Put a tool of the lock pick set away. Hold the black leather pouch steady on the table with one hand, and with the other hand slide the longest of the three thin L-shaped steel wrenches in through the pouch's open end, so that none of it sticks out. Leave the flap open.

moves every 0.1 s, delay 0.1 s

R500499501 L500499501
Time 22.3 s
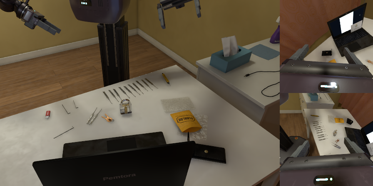C537 R416602496582557492515466407110e323579566 L535572445506554416409539518110e567531570

R500501501 L500501501
R500507501e500507499 L500506502e500507498
R500514501e500515499 L499513502e500514498
R499519501e500520499 L500518501e500519498
R499523501e500522500 L500523501e501521498
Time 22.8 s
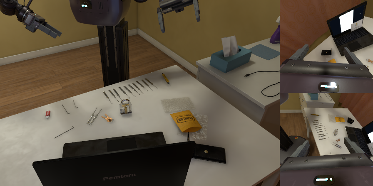C537 R416608495582557492515466407110e323585566 L535578445506554416409538518110e567536570

R500524501e500522500 L500525501e501522498
R500523501e500522500 L500523501e501522498
R500522502e500523500 L500522502e501522498
R500521502e500522499 L500520502e501521498
R500519501e500520499 L500519501e500519498
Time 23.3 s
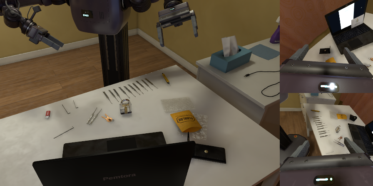C537 R416621496582557492515466407110e323597567 L535591445506554416409538518110e567549570

R499518501e500520499 L500518501e500519498
R499519501e500520499 L500518501e500520498
R500520501e500521499 L500520502e500521498
R500520501e500522499 L500521502e500521498
R500519501e500521499 L500519501e500520498
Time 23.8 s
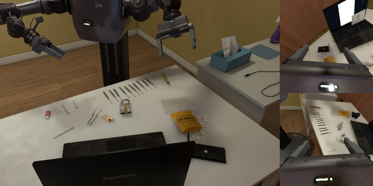C537 R416632496582557492515466407110e323609567 L535603446506554416409538518110e567560570

R500515501e500520498 L500514501e500519498
R500509501e500514498 L500508501e500513499
hold
hold
hold
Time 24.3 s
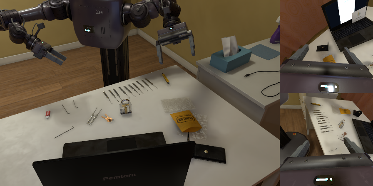C537 R416637496582557492515466407110e323614566 L536607445506554416409538518110e567566570

hold
hold
L505493494498497503500
L513486485495493506500
L522481476493490509500
L529478470492487511500
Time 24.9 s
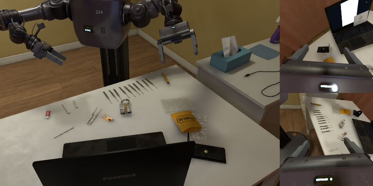C537 R416637496582557492515466407110e323614566 L539603441509550414406533510110e568566566

L535480467492484513500
L538484467492482515500
L541492469493480516500
L542500470495479516491
L541509470497478515500
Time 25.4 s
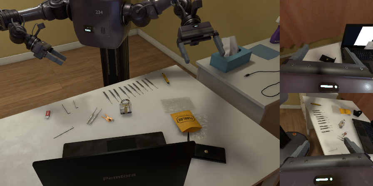C537 R416637496582557492515466407110e323614566 L560596422525543414403505474110e570569550

L538518472498478515488
L533527476500479515500e493503459
L527532479501480513500e487497459
L520537481503481512500e480492458
L514540482504482511500e474490455
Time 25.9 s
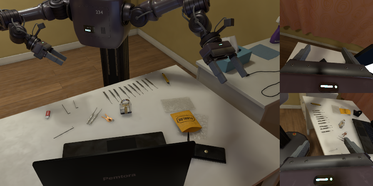C537 R416637495582557492515466407110e323614566 L579610407544553428423481439098e565569528

L507543483505483510500e470494452
L501547485507484510500
L496550487508484509500
L491551490509485508500
L485551494510486506500
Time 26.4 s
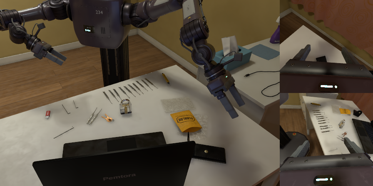C537 R416637495582557492515466407110e323614566 L581636397552570452452478415098e547572501

L481549497511487505500
L478544500511489504500e449532461
L481531504508493502500e458518476
L490512505e479506489
L498501505501499500500e492503497
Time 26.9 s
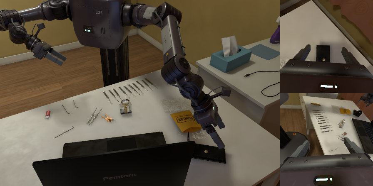C537 R416637495582557492515466407110e323614566 L572658396554581476471491405098e527582486

hold
hold
L500499501
hold
hold
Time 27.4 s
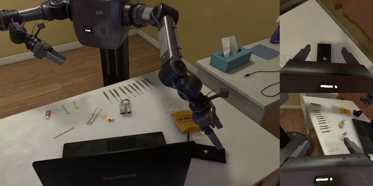C537 R416637495582557492515466407110e323614566 L572658396554581477471492405098e526582486

L501497502499500500500
L505494503
L509489504499499499500
L514484506498498499500
L519480508497498499500
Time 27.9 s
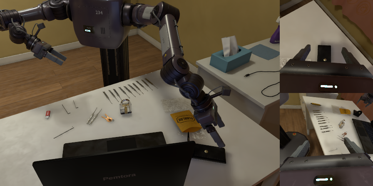C537 R416637496582557492515466407110e323614566 L574655397555580476472491404098e529580487

L524476510497498498500
L527474513497498498500
L529472516497498498500
L531472520497497498500
L533473523497496498500e521490518
